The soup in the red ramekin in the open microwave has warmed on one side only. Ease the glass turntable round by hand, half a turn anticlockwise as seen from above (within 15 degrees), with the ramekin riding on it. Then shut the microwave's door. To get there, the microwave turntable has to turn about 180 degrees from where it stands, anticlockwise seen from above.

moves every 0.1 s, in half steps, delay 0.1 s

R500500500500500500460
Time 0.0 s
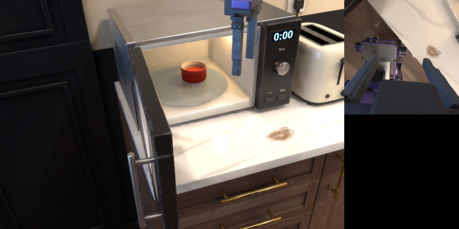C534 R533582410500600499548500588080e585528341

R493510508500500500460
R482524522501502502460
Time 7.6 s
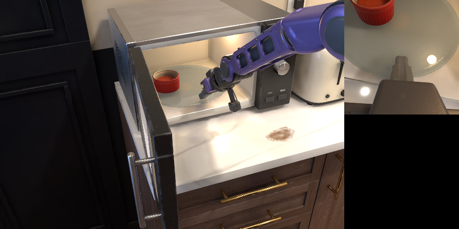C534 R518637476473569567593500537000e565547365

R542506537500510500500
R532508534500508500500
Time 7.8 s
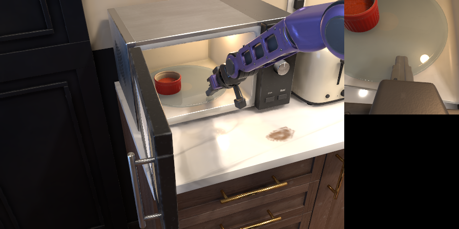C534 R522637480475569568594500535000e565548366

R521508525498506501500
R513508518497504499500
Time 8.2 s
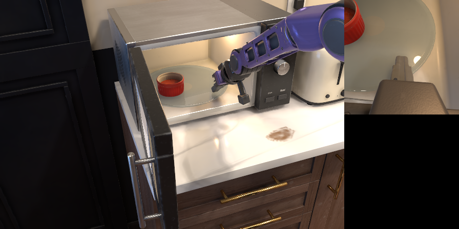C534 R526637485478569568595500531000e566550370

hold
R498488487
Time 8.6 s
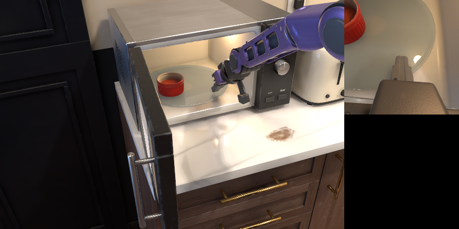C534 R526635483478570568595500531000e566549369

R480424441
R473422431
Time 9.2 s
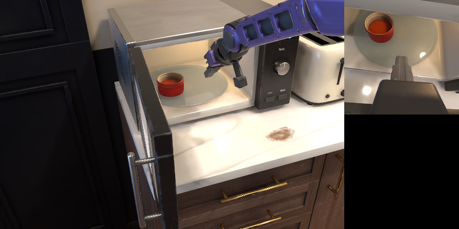C534 R517609460477571567594500533000e567535342

R459434424491494495500
R457434423488492494500
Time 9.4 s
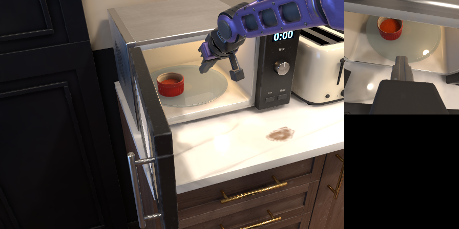C534 R512602451477573564594499535000e569533337

R457434425488492494500
R455438424488490493500
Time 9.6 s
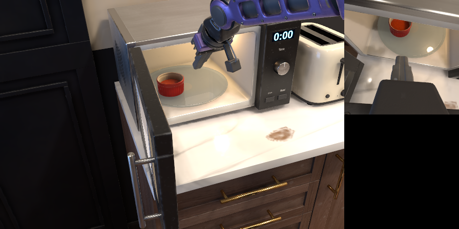C534 R509596445476576561593499537000e570532335

R452438423488488493500
R449442422485488492500
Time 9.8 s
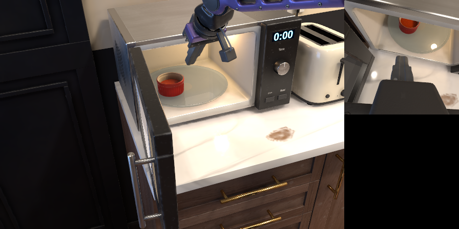C534 R504589436476579557591498541000e572530332

R447444421485488492500
R444448420483488493500
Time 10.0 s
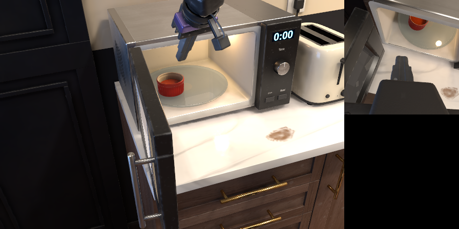C534 R498583428476583551589498545000e573530330

R443454419482486491500
R439462418482486491500
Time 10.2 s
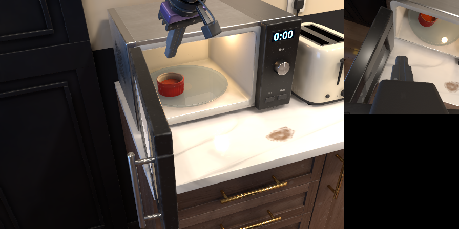C534 R492577419476586545587498549000e571531330

R435472416482486491500
R433488415485488492500e448528498
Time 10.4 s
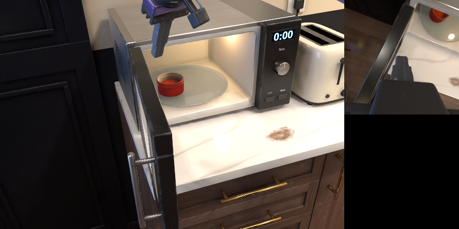C534 R485573410477590538584498554000e567533331

R433506415486488493500
R435528416489492496500
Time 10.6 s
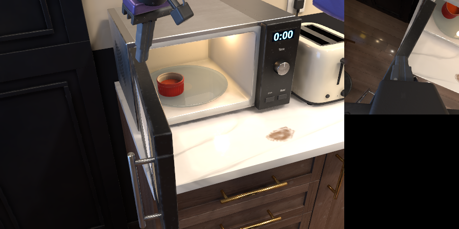C534 R478572400479592532581499558000e561536331

R444544425494496496500
R462554439
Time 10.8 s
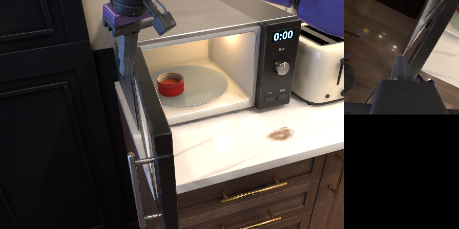C534 R471576391479594528580500560000e557538329

R486556458
R516546477
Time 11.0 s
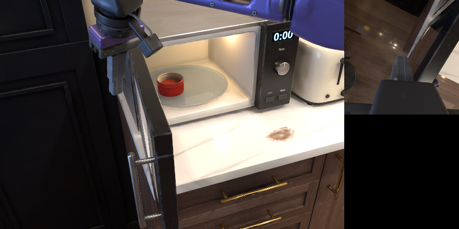C534 R468582385480594527580499561000e555539327

R531534492
R541518503498500501500
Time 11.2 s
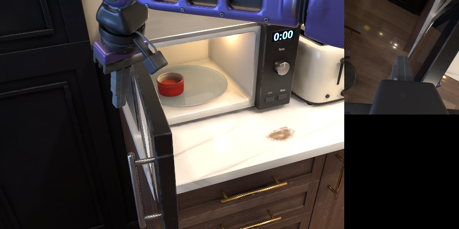C534 R470587383480594528580499561000e558537324

R545506505495502498500
R554502512489504492500
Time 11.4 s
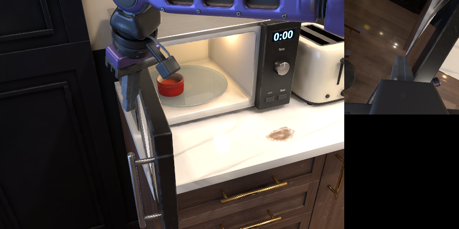C534 R474588384480594527580500560000e562534323

R568500516482508486500
R583500525477512484500
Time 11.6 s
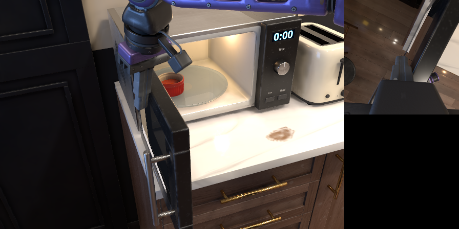C534 R481588385484596522581500559000e565533324

R592500531477514484500
R595500541478514486500
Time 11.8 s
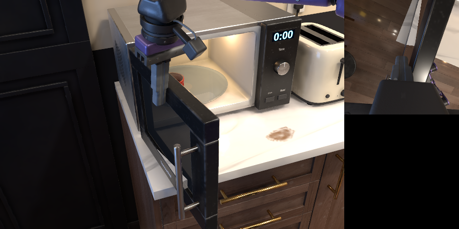C534 R490588388490598514584500555000e567532326

R591500547481514489500
R587500556488512493500
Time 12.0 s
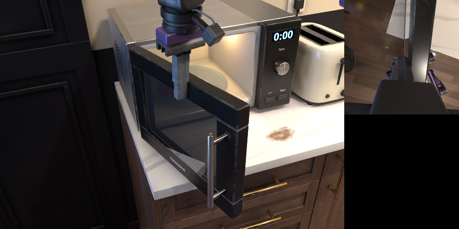C534 R503588394496600505587501549000e569532331

R585500561494512496500
R575500568499512498500
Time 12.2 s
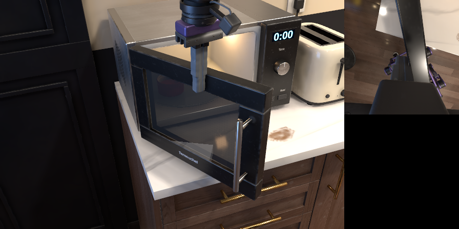C534 R510588399498600503589501546000e570531332

R569500575504512500500
R564500583510512502500e505500515
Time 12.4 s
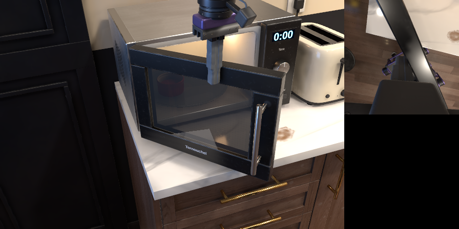C534 R518588406498600503591500542000e572531334

R559500587513512505500e504500513
R550500591519510507500e505502515
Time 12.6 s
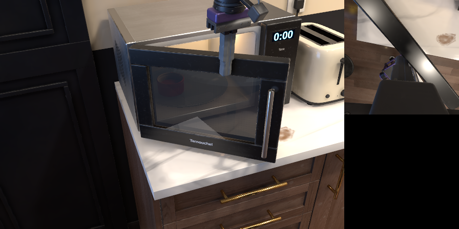C534 R525588416497600507593500538000e573531336

R545500594521510508500
R536500589523510507500
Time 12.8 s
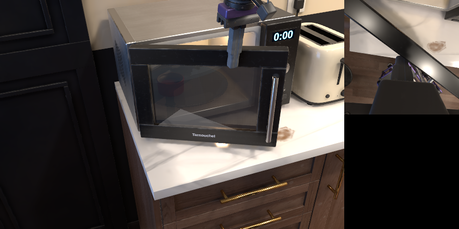C534 R530588426494599515594500534000e574531338

R527498585526508508500
R519498577526506508500
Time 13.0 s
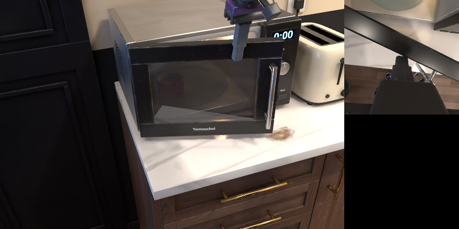C534 R535588438492596526595500530000e574532341

R513498569523506507500
R508500558520504506500
